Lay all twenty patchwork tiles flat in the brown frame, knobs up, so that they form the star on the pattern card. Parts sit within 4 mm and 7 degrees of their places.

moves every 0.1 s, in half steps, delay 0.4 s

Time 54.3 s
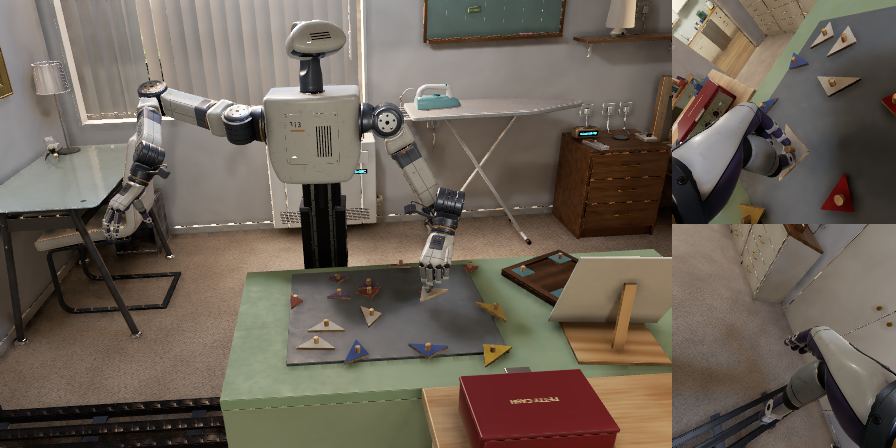C524 R344666616500600500433500426096t515488623i521606624m504606625r487607622l472604602e346592713 L556688565500600500538500592002t515467625i516443626m506457571r490459563l479461557e576680659

L609500534501462499500
L609500534500462500500
L611500536500460500500
L611502536501460499500
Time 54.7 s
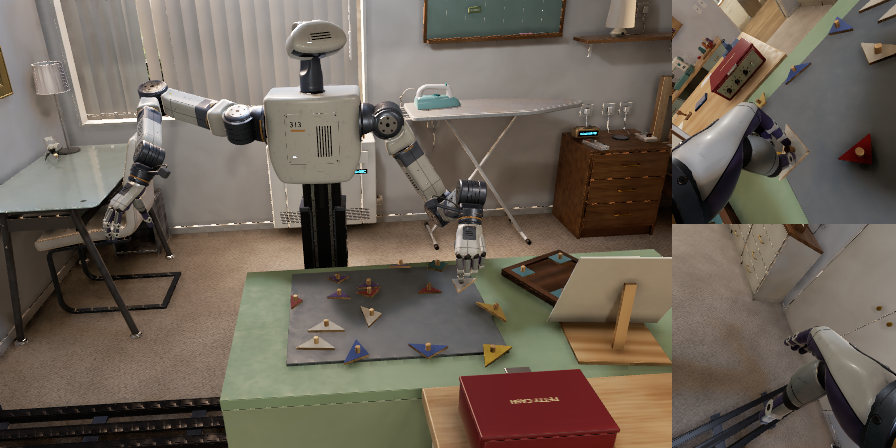C524 R344666616500600500433500426096t515488623i521606624m504606625r487607622l472604602e346592713 L578688573499600500511500599002t515467625i516443626m506457571r490459563l479461557e578679668

L609500534501460499500
L611500536501460499500
L609500534501460499500t501497499i500503499m500500499
L609500534501460499500
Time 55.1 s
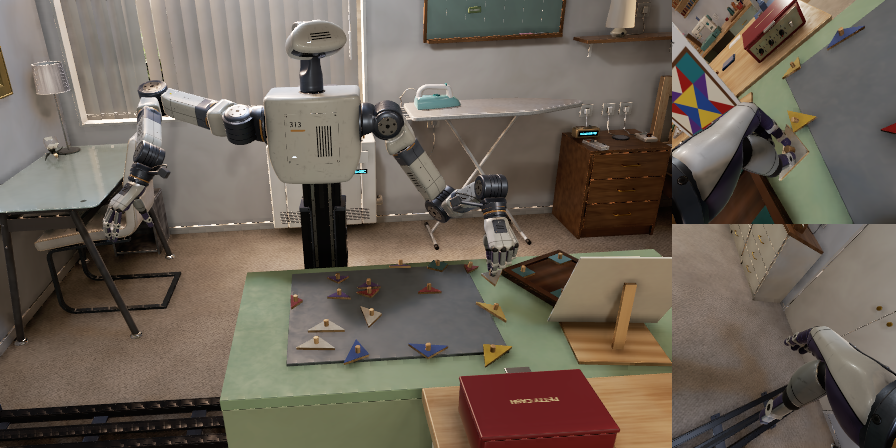C524 R344666616500600500433500426096t515488623i521606624m504606625r487607622l472604602e346592713 L601688580499600500484500599002t515467625i516443626m506457571r490459563l479461557e580678673

L609498534500460497500
L609500534500462497500
L609500534501462499500
L609500534500460500500
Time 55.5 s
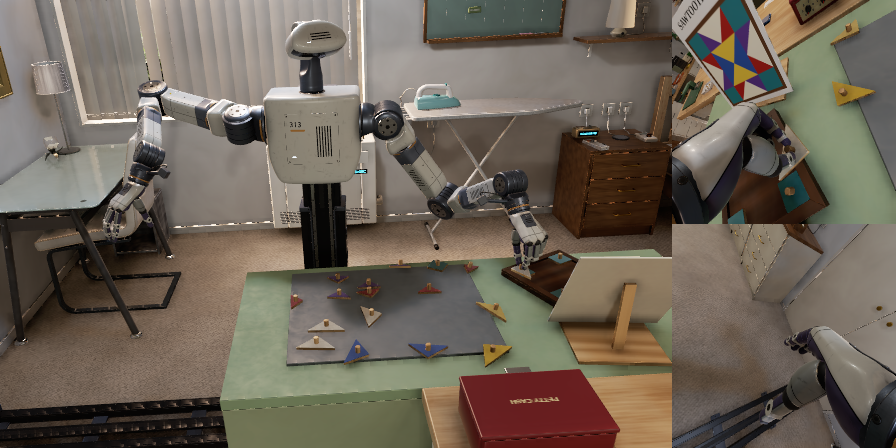C524 R344666616500600500433500426096t515488623i521606624m504606625r487607622l472604602e345592713 L623688587499600500458499591002t515467624i516443626m506457571r490459563l479461557e582676674

L607502534500462500500
L595510531501464499500
L580516524501466499500
L553526516501474499500
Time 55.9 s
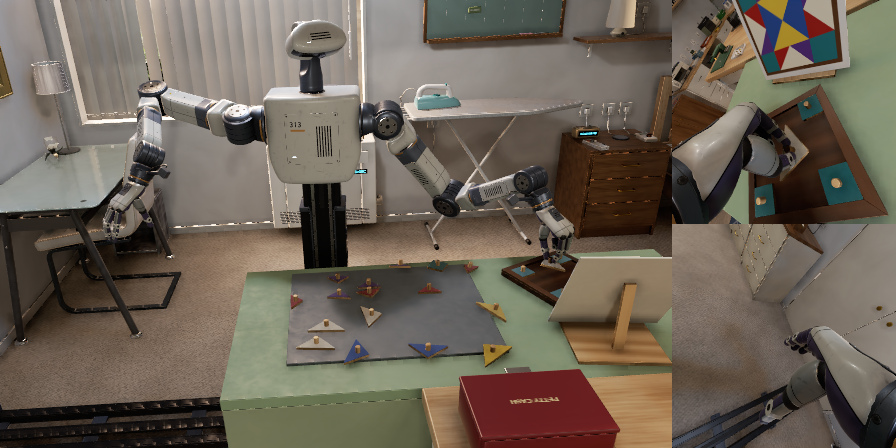C524 R344666616500600500433500426096t515488623i521606624m504606625r487607622l472604602e345592713 L645688594499600500435499576002t515467624i516443626m506457570r490459563l479461557e587673672

L525534506500486497500
L504532502
L497518500
hold
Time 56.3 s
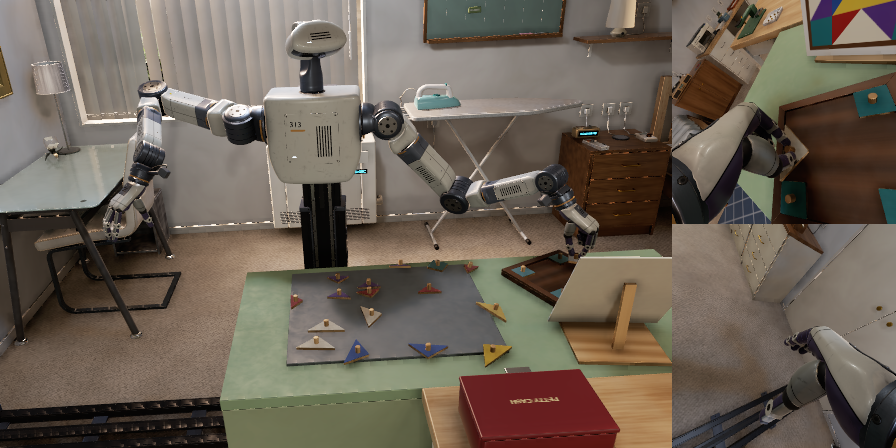C524 R344666616500600500433500426096t515488623i521606624m504606625r487607622l472604602e345592713 L663690600498600500418498558002t515467624i516443626m506457570r490459563l479461557e590670668

hold
L499504499503504500500
L497508497503506500500
L499512499503504500500
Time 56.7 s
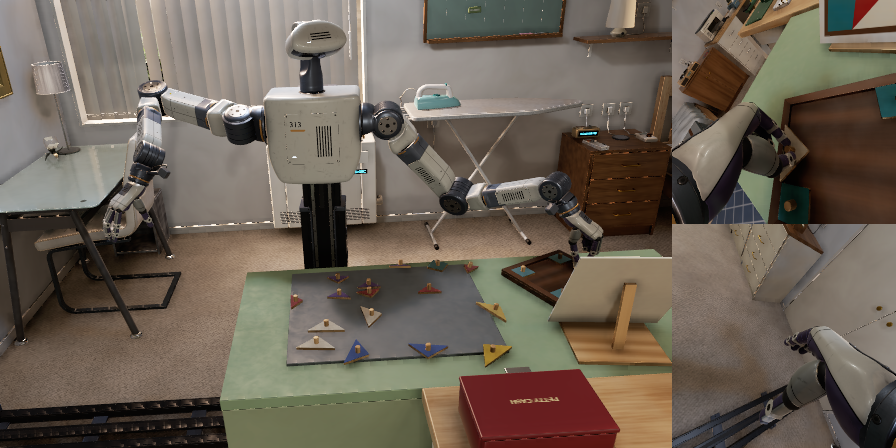C524 R344666616500600500433500426096t515488623i521606624m504606625r487607622l472604602e345592713 L665695601499600500416499554002t515467624i516443626m506457570r490459563l479461557e589671669

L500514500
L504510502
L506506503
L506502503
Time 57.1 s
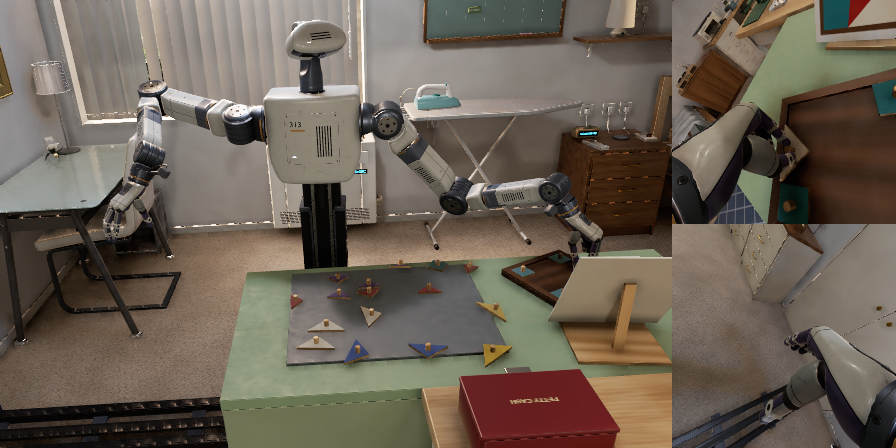C524 R344666616500600500433500426096t515488623i521606624m504606625r487607622l472604602e345592713 L665696600499600502418498557002t515467624i516443626m506457570r490459563l479461557e589671669

L503504503
hold
hold
hold
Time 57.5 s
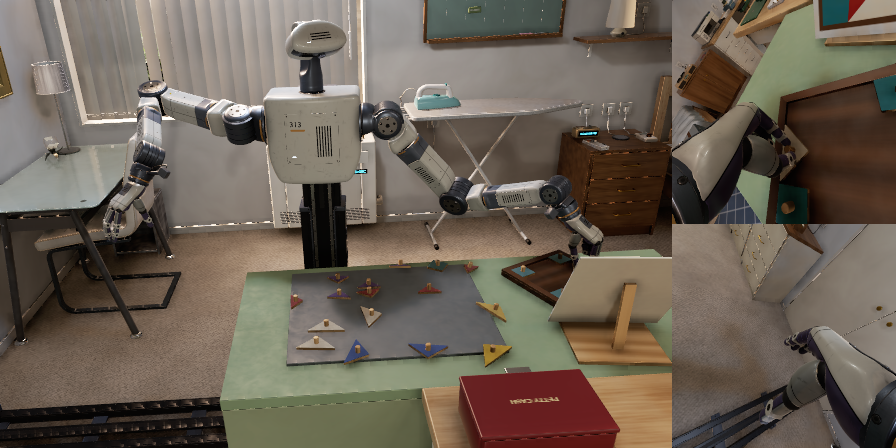C524 R344666616500600500433500426096t515488623i521606624m504606625r487607622l472604602e345592713 L665698601499600502417498556002t515467624i516443626m506457570r490459563l479461557e589671669

Lt500498500i500501500
Lt500501500i500501500
Lt500502500i500498500
Lt500504500i499496500
Lt500504500
Lt500502500i499495500m500500501
Lt500499500m500500502r500500502l500500502
Lm500500502
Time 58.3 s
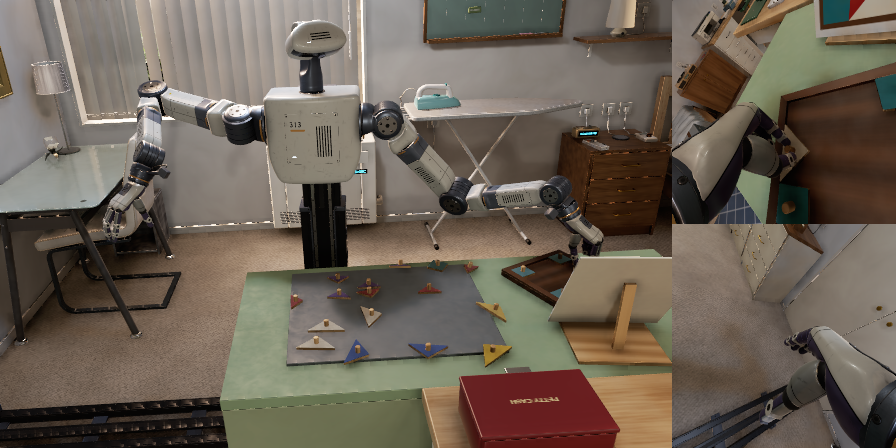C524 R344666616500600500433500426096t515488623i521606624m504606625r487607622l472604602e345592713 L666698601499600502417498556004t515468625i516442626m506457570r490459563l479461557e589671669

L499488499m500500502
L499468499500502500500m500500502r500500502l500500501
L483458502500512500500l500500501
L453464509500526500500
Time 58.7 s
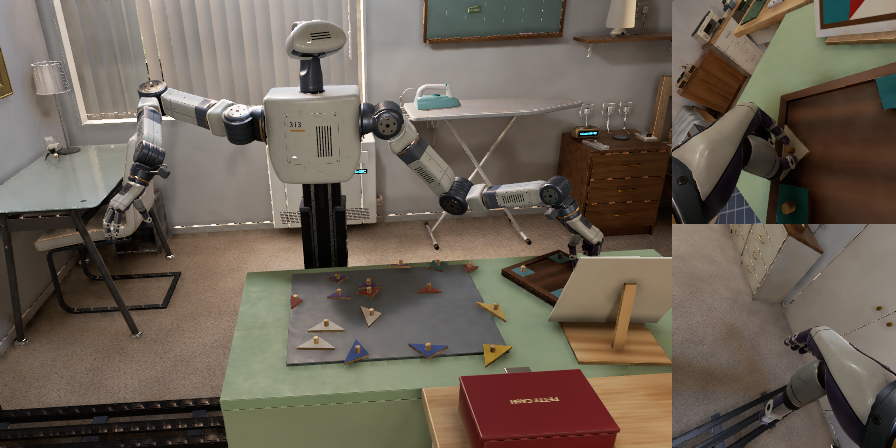C524 R344666616500600500433500426096t515488623i521606624m504606625r487607622l472604602e345592713 L666698601499600502417498556008t515470625i515438626m506457572r490459564l479461558e589671669

L423480515499538501500t500503500i500497500
L406488517499542501500
L398496520500544503500
L396500518500542503500
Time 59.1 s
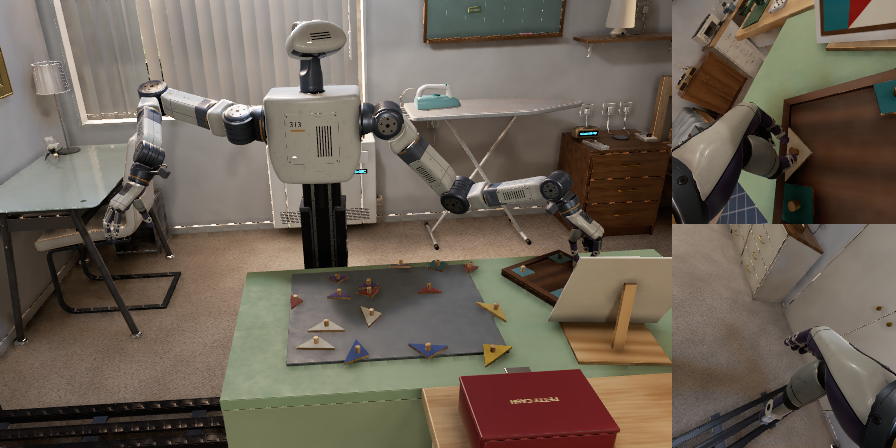C524 R344666616500600500433500426096t515488623i521606624m504606625r487607622l472604602e345592713 L663693601499600502420498561008t515469625i515437626m506457574r490459566l479461559e589671671

L396502518500542503500
L396502518499542501500
L395500517499544501500
L395500517500544503500e463512540
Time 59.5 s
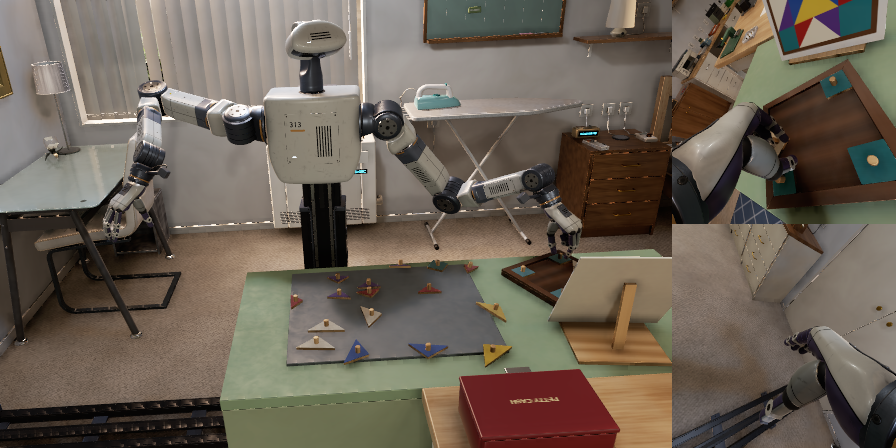C524 R344666616500600500433500426096t515488623i521606624m504606625r487607622l472604602e345592713 L647690604500600502438498578012t515472625i515435626m506456574r490459566l479461559e584674679

L393502518500544503500
L393502518500542503500
L393502518500542503500
L395500520500544503500
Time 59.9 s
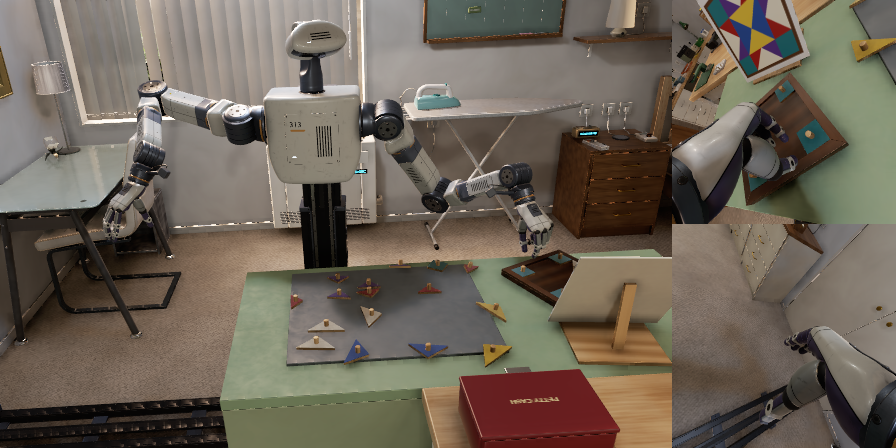C524 R344666616500600500433500426096t515488623i521606624m504606625r487607622l472604602e345592713 L624690608500600501466499594012t515472625i515434626m506456574r490459566l479461559e575678691

L395502520499544501500
L396502518499542501500
L398502517500542503500e475500526
L402504516501542501500
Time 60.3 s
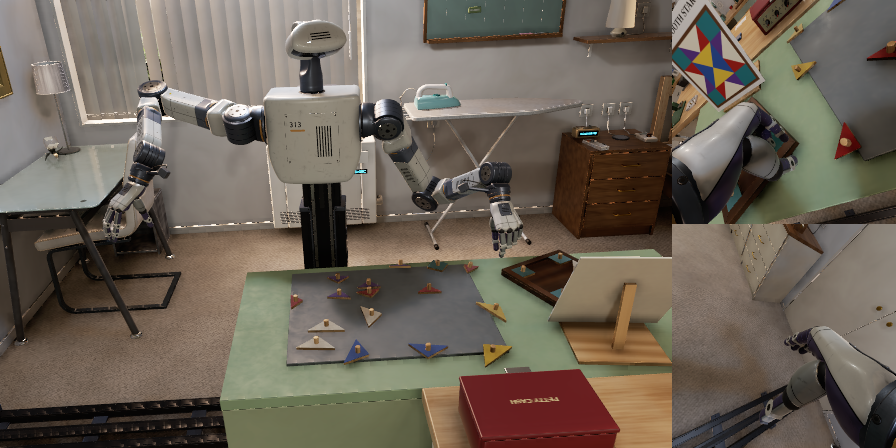C524 R344666616500600500433500426096t515488623i521606624m504606625r487607622l472604602e345592713 L606690611500600501491499600012t515472625i515434626m506456574r490459566l479461559e570679697

L409508514501542501500
L423512512499542501500
L442516511499544501500
L457518507499544501500
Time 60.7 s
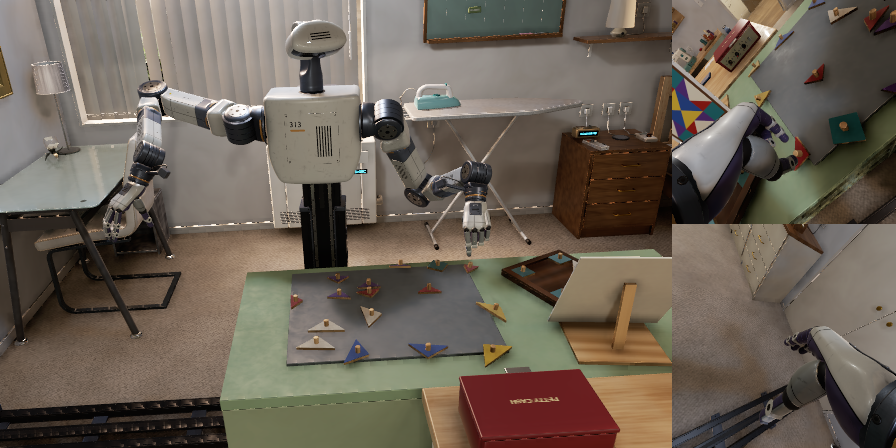C524 R344666616500600500433500426096t515488623i521606624m504606625r487607622l472604602e345592713 L585690615500600501521499598012t515472625i515434626m506456574r490459566l479461559e565678704

L474516505501534501500
hold
hold
hold
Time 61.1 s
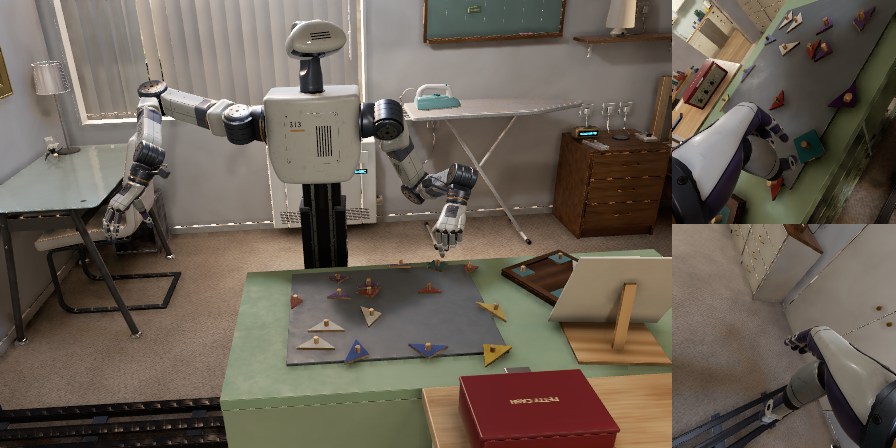C524 R344666616500600500433500426096t515488623i521606624m504606625r487607622l472604602e345592713 L569693617501600500549500587012t515472625i515434626m506456574r490459566l479461559e563677708

L501512499499500501500
L500522497t500498500i500501500e482508504
L500528497e480508505
L499520499t500494500i501507500e487504504
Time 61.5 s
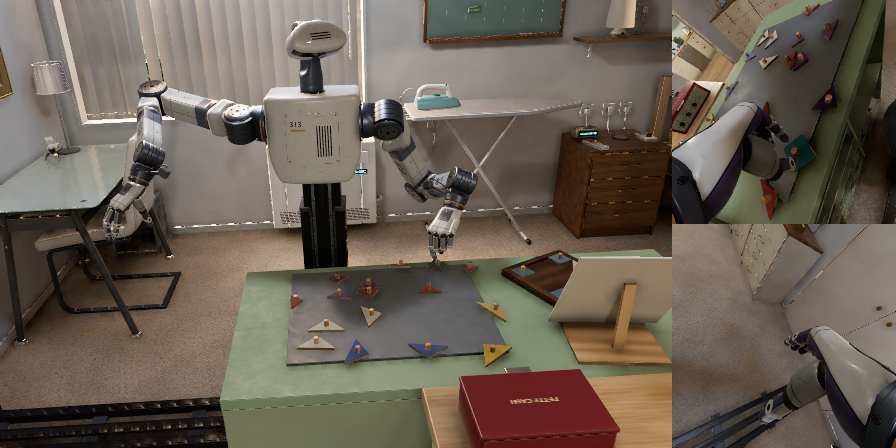C524 R344666616500600500433500426096t515488623i521606624m504606625r487607622l472604602e345592713 L566695618500600501561499579012t515472625i515434626m506456574r490459566l479461559e566675708

L500514500t500494500i501507500e494502505
L501508501i501508500
L500506500t500495500i501507500
L500504500i500503500
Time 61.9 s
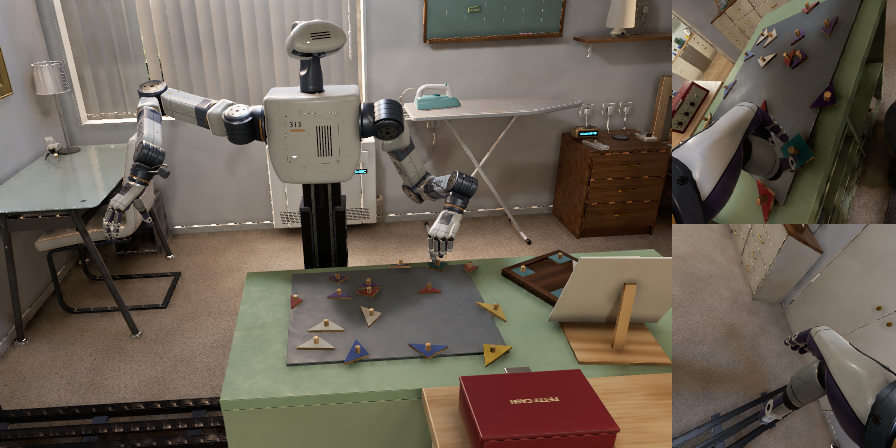C524 R344666616500600500433500426096t515488623i521606624m504606625r487607622l472604602e345592713 L566698617500600500561500579010t515471625i515435626m506456574r490459566l479461559e564676708

Lt500496499i500505498m500500499r500500499l500500499
Lm500500498r500500498l500500498
Lt500497498m500500497r500500497
hold
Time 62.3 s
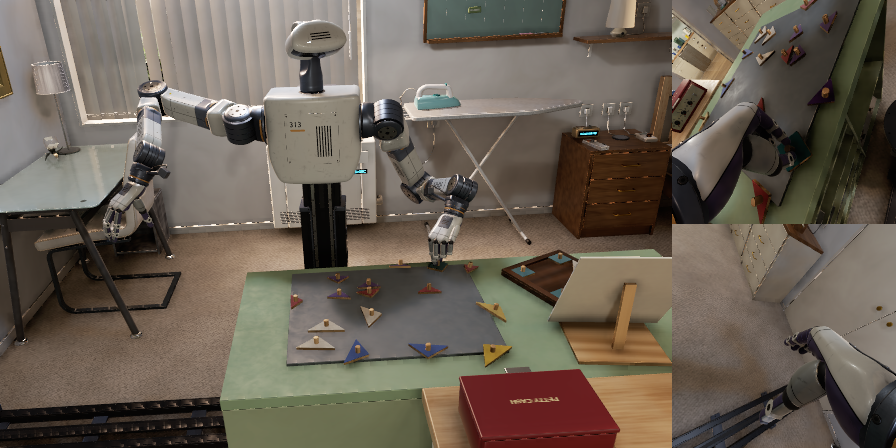C524 R344666616500600500433500426096t515488623i521606624m504606625r487607622l472604602e345592713 L566700618500600500561500579002t515466625i516442627m506456574r490459566l479461559e563677709

hold
L500480500
L504458499
L527446491499496499500
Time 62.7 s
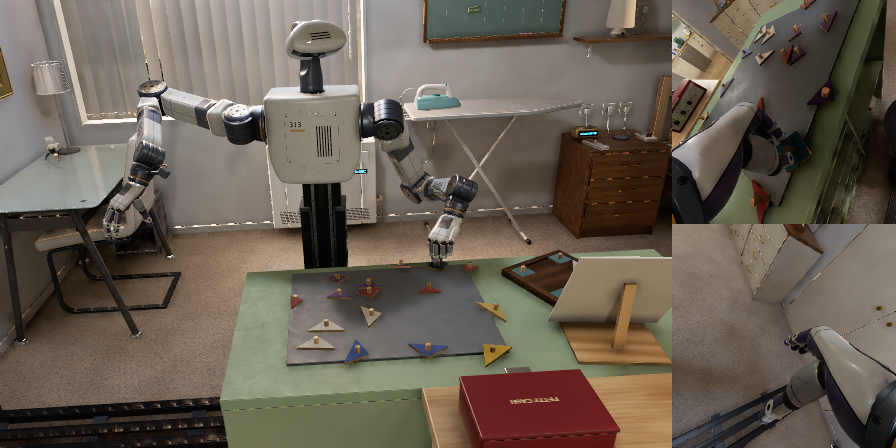C524 R344666616500600500433500426096t515488623i521606624m504606625r487607622l472604602e345592713 L566701618500600500561500579002t515466625i516443626m506456572r490459564l478461558e563677709

L557448482500490500500
L584460473501484501500
L603476466501478501500e547494456
L613490465500474500500e539496457
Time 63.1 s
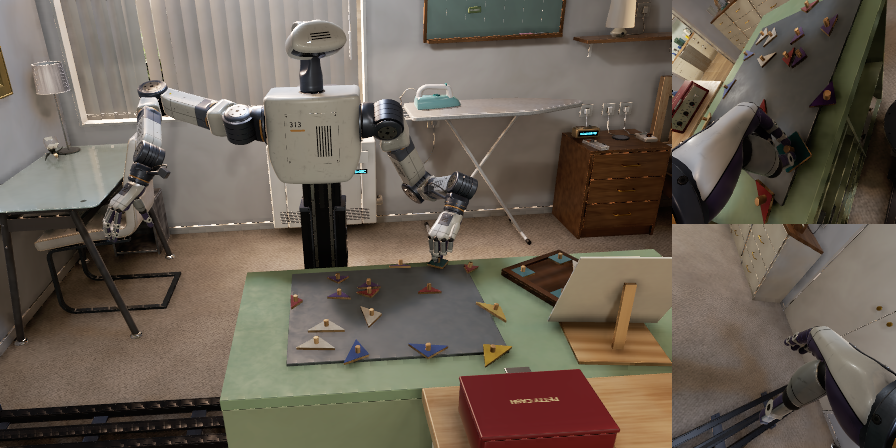C524 R344666616500600500433500426096t515488623i521606624m504606625r487607622l472604602e345592713 L566695617500600500561500579002t515466624i516443626m506456571r490459563l478461557e567676707

L614496464500470500500e535494459
L616498462500466500500e535492459
L613500462501462499500
L614500464501460499500
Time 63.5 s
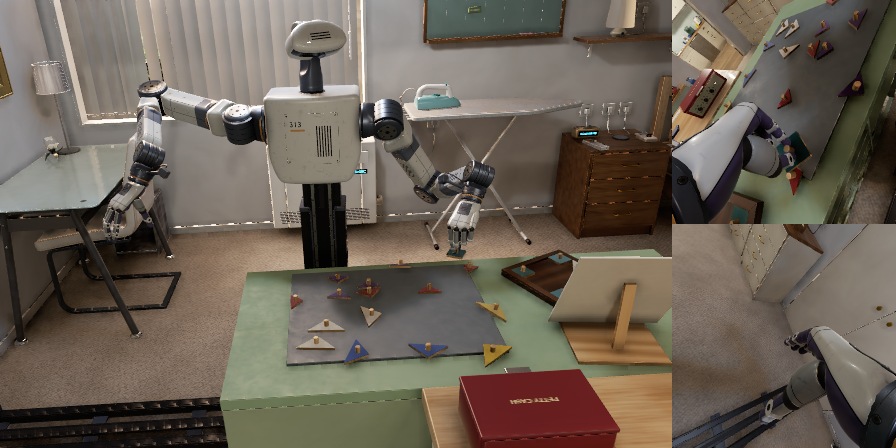C524 R344666616500600500433500426096t515488623i521606624m504606625r487607622l472604602e345592713 L584688612499600500551500586002t515466624i516443626m506456571r490459563l478461557e576674699

L614500464500460497500
L616500462500458497500
L614500464500458497500
L616500462501460499500
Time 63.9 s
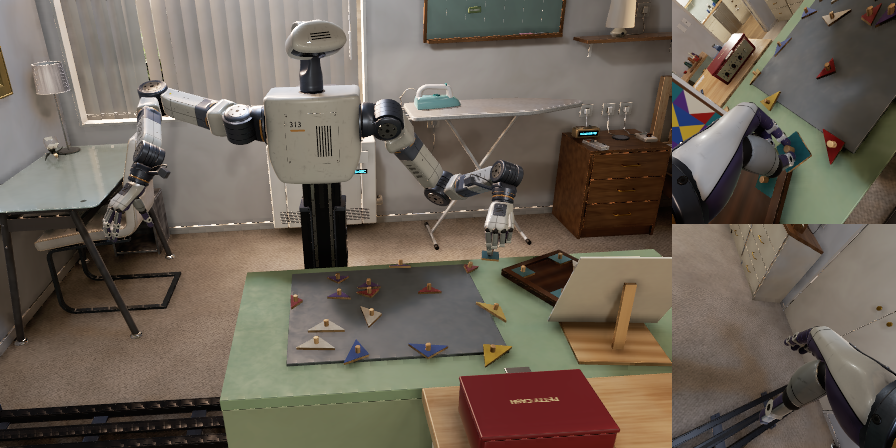C524 R344666616500600500433500426096t515488623i521606624m504606625r487607622l472604602e345592713 L604688605498600500532500595002t515466624i516443626m506456571r490459563l478461557e582673692

L614502464501462499500
L614502464501464499500
L614502464500466497500
L614502464500470497500
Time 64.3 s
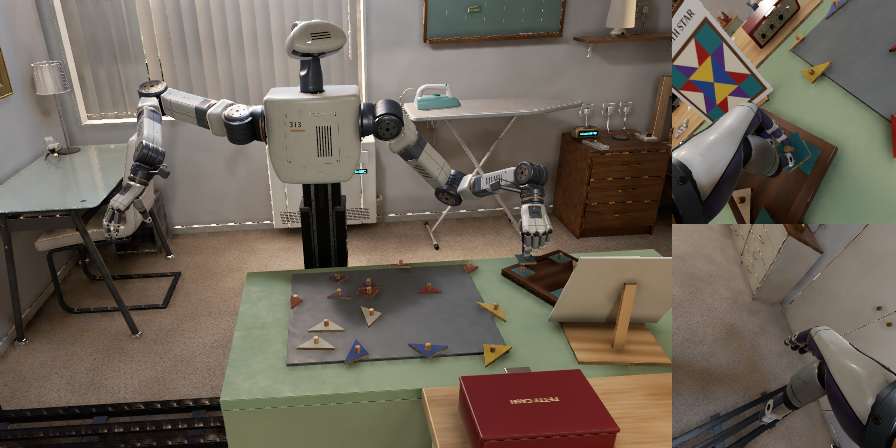C524 R344666616500600500433500426096t515488623i521606624m504606625r487607622l472604602e345592713 L630688597498600501501499600002t515466624i516443626m506456571r490459563l478461557e591668681

L609506464500476497500
L594514469500482497500
L576522475502486496500
L544532486
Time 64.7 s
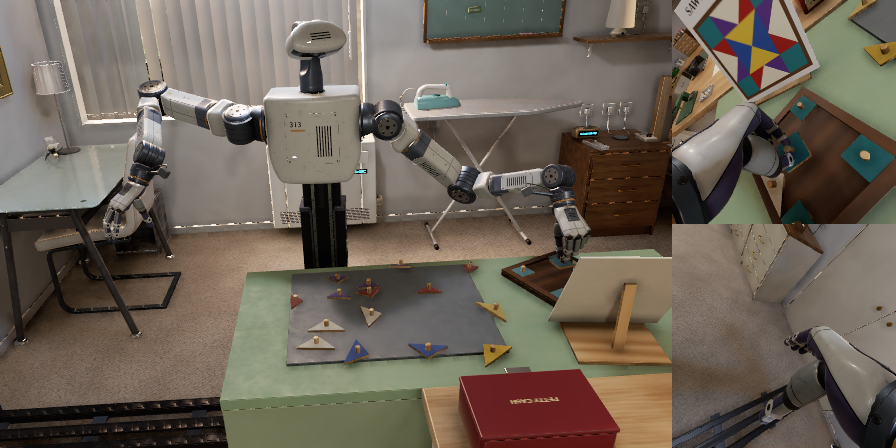C524 R344666616500600500433500426096t515488623i521606624m504606625r487607622l472604602e345592713 L653688590498600501477499597002t515466624i516443626m506456571r490459563l478461557e599660669

L517536495
L500530500
hold
hold
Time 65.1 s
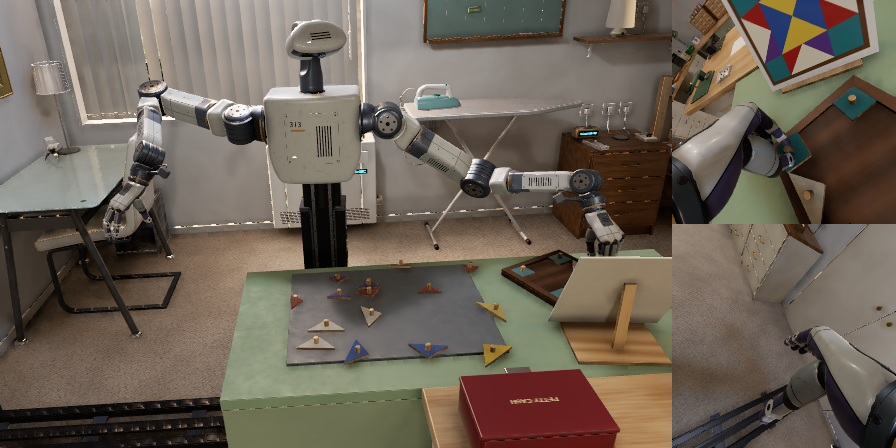C524 R344666616500600500433500426096t515488623i521606624m504606625r487607622l472604602e345592713 L669690585498600501466498594002t515466624i516443626m506456571r490459563l478461557e604653660

hold
L500504500499498499500
L499508499499496499500
L499512499
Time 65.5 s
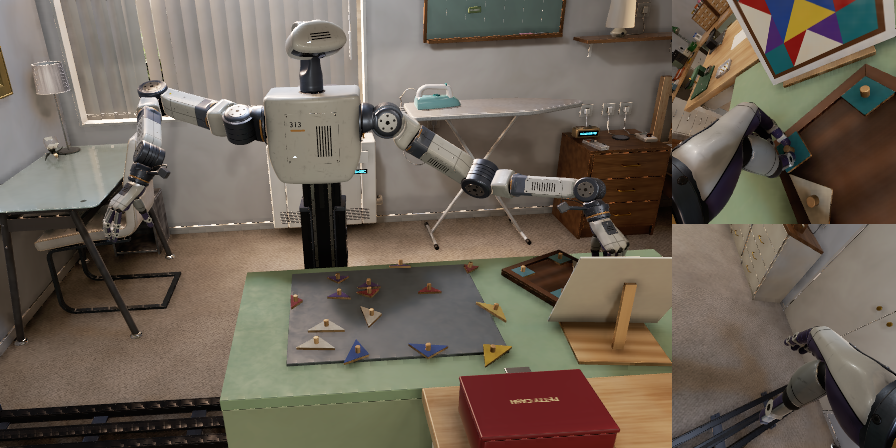C524 R344666616500600500433500426096t515488623i521606624m504606625r487607622l472604602e345592713 L671695584499600502466498594002t515466624i516443626m506456571r490459563l478461557e603653658

L499512499
L503508500
L506504500
L508502500
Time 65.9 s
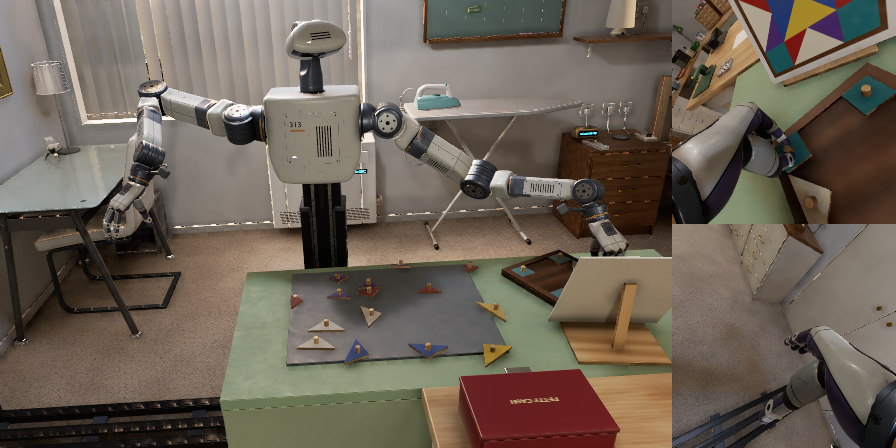C524 R344666616500600500433500426096t515488623i521606624m504606625r487607622l472604602e345592713 L671696584500600501464499593002t515466624i516443626m506456571r490459563l478461557e603654659

L507502499
L504502499
L501502499
L500502500
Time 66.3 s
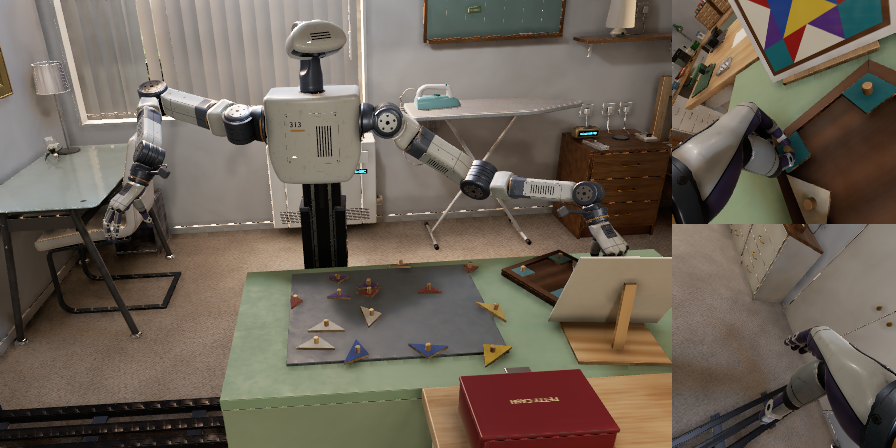C524 R344666616500600500433500426096t515488623i521606624m504606625r487607622l472604602e345592713 L672698584500600501464499593002t515466624i516443626m506456571r490459563l478461557e603654658

L500502500
hold
hold
hold
Lt500498500i500501500
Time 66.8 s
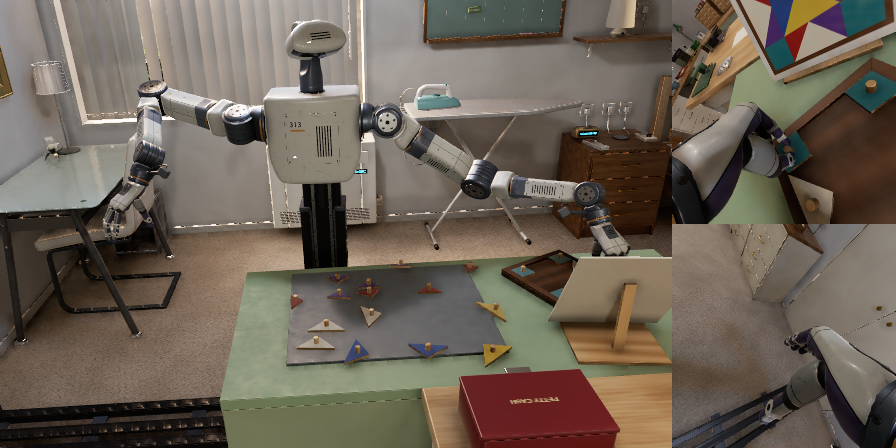C524 R344666616500600500433500426096t515488623i521606624m504606625r487607622l472604602e345592713 L673698584500600501464499593002t515467624i516443626m506456571r490459563l478461557e603653657

Lt501500500i500501500
Lt500502500i500498500
Lt500504500i500496500
hold
Lt500502500i499495500m500500501
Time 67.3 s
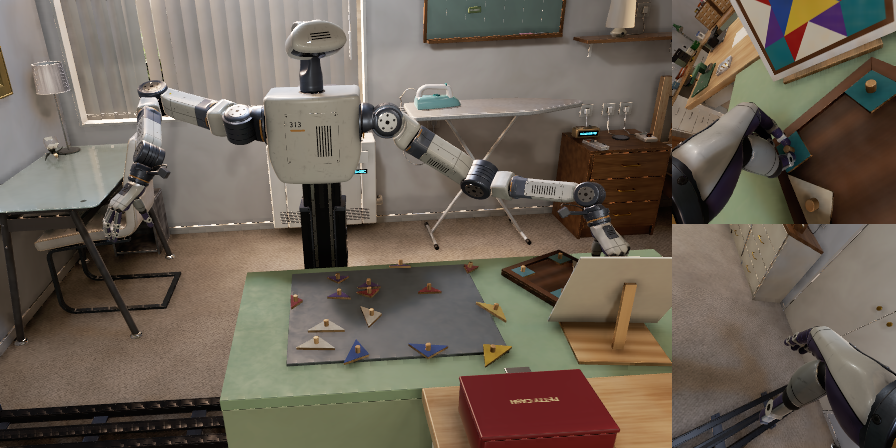C524 R344666616500600500433500426096t515488623i521606624m504606625r487607622l472604602e345592713 L673698584500600501464499593003t515467625i516443626m506456571r490459563l478461557e603653657

Lt500499500m500500502r500500502l500500501
Ll500500502
L500488500m500500502
L500468500r500500501
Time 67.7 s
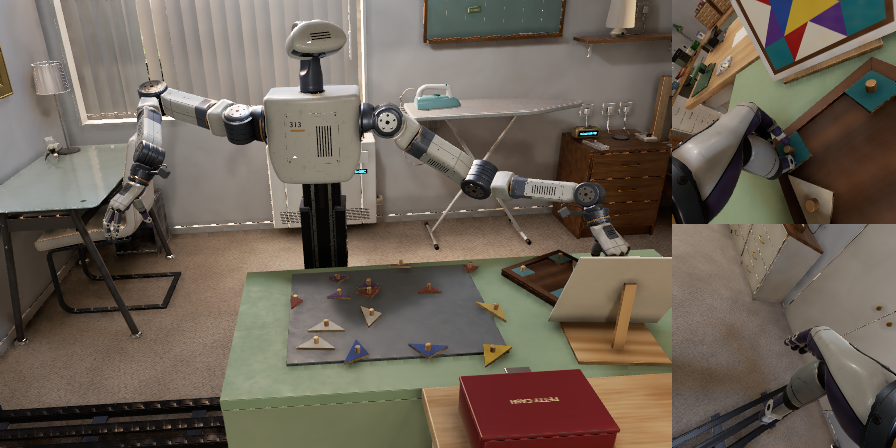C524 R344666616500600500433500426096t515488623i521606624m504606625r487607622l472604602e345592713 L673699584500600501464499593008t515471624i516439626m506456571r490459563l478461557e603653657

L480458494
L447464484r500500501
L414480476t500503500i500497500
L396490472
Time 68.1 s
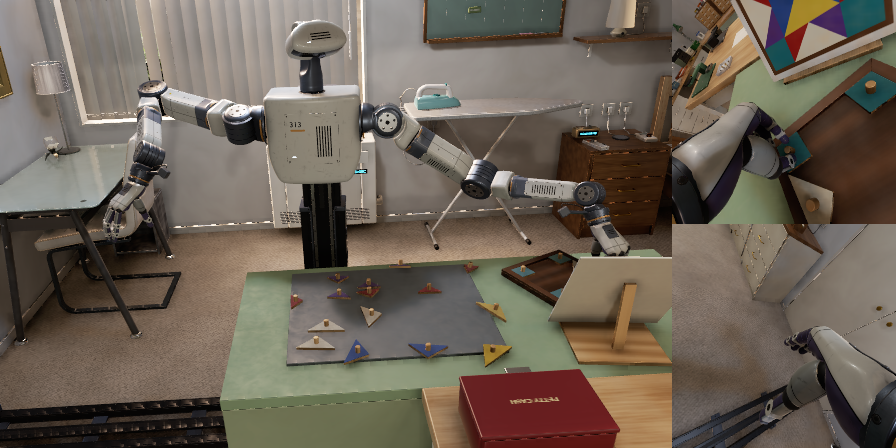C524 R344666616500600500433500426096t515488623i521606624m504606625r487607622l472604602e345592713 L673696584500600501464499593008t515469624i515437626m506456574r490459565l478461559e603653658

L385496468499502501500t500503500
L384498467
L386500467499504501500
L384502467
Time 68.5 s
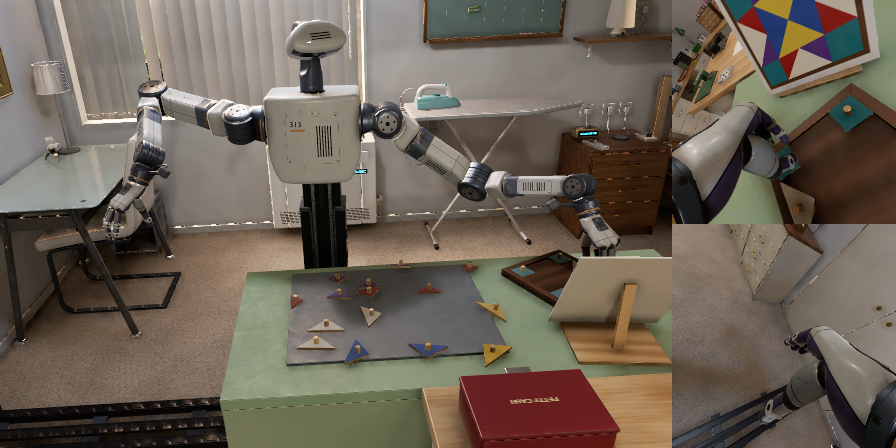C524 R344666616500600500433500426096t515488623i521606624m504606625r487607622l472604602e345592713 L658691580500600501464499593010t515471624i515435626m506456574r490459566l478461559e600659663

L385502466501504501500
L382500465501504501500e466532488
L385498466e465530483
L385500468499504501500
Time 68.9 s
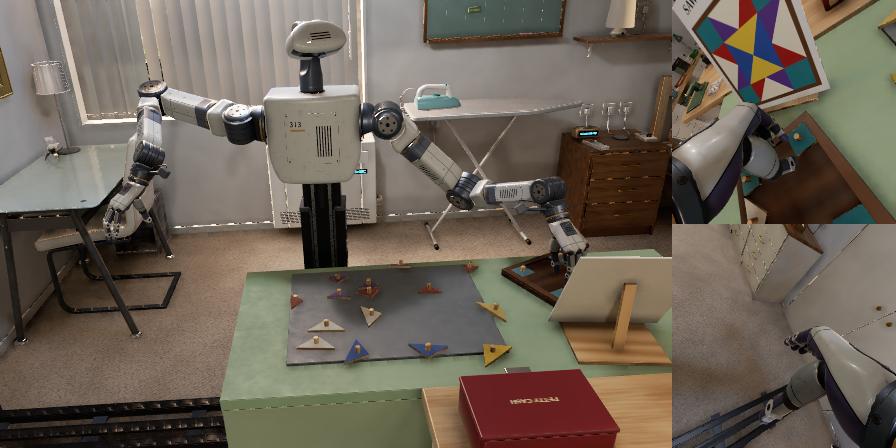C524 R344666616500600500433500426096t515488623i521606624m504606625r487607622l472604602e345592713 L635690573500600500466500594012t515473625i515434626m506456574r490459566l478461559e593667665

L384500467499506501500
L386502467501506501500
L385500466501506501500
L386500467500504500500
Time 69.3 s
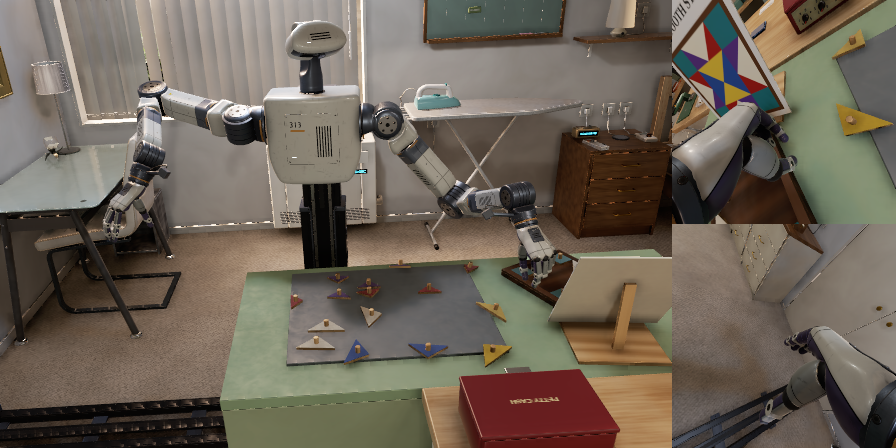C524 R344666616500600500433500426096t515488623i521606624m504606625r487607622l472604602e345592713 L611690566500600500468500595012t515473625i515434626m506456574r490459566l478461559e586673663

L384500467500504500500
L384500467500506500500
L384500467500506500500
L386502467500506500500
